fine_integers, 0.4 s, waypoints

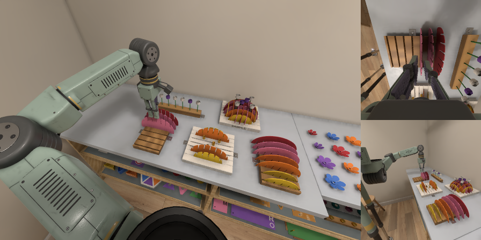R 698 78 117, 0 0 -100, 93 -36 0, 14. Base. Camera 238 -5 514, 72 -4 -70, -6 -100 0
69827,7752,11696,25856,17786,-50,1397,0,0,0

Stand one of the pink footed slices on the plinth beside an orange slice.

69955,7809,8818,25881,17815,-15,1399,-12,-21,0
